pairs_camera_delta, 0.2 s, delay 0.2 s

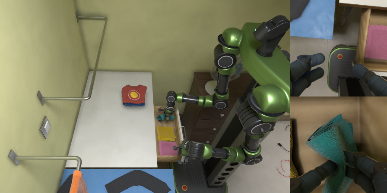R 174 157 1669, -9 40 91, 0 -91 40, 3, tips 0 -11 144, 12 10 146, -12 10 146. L 219 374 1251, -18 67 72, -2 -73 68, 41, tips 0 29 145, 12 -28 147, -12 -28 146. Base. Camera 2075, 5 -68 -73

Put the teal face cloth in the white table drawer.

R: position x=+0 y=+12 z=-1 rotation rx=+0.7 ry=+0.5 rz=-0.1 grip=-3 thumb thumb_x=+0 thumb_y=+29 thumb_z=-18 index index_x=+0 index_y=-25 index_z=-14 middle middle_x=+0 middle_y=-24 middle_z=-13 | L: position x=+0 y=+0 z=+0 rotation rx=-0.1 ry=+0.0 rz=-0.1 grip=-1 thumb thumb_x=+0 thumb_y=+1 thumb_z=+0 index index_x=+0 index_y=+0 index_z=+0 middle middle_x=+0 middle_y=+0 middle_z=+0 | base forward=+0 left=+0 turn_left=+0.0
